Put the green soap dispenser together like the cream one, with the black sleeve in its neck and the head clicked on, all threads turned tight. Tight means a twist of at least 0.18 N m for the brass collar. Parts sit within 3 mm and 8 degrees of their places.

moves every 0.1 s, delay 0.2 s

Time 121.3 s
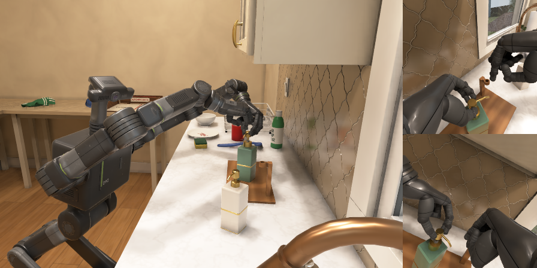C517 R542575515539590520592463486000t521544581i517548625m506543574r490541566l478539560e447559453 L548585532477587456418507556014t515469624i524440625m506439625r490457556l478458551e488580615

R511502538
R507507526500500499500 L498503499
R503512512
R499514502
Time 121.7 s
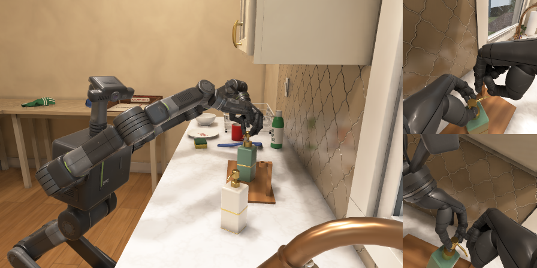C517 R547577529539590520592463486000t521544581i517548625m506543574r490541566l478539560e451561467 L548585532477587456418507556014t515469624i524440625m507439625r490457556l478458551e488580615

R498515499
R497514499e505508495 Lt502479492
R497514500i500498500e506511495
R498512500i500498499
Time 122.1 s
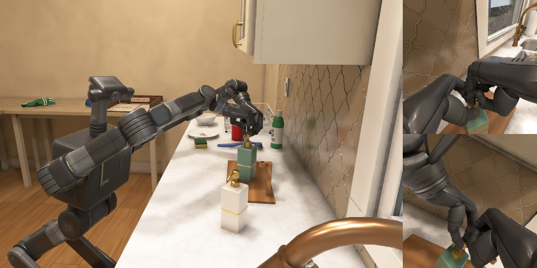C517 R547583531540589520591462486000t521544581i517549625m506543574r490541566l478539560e452563466 L548586532477587456418506556014t515468624i525440625m506439625r490457556l478458551e488580615

Ri500498499
hold
hold
hold
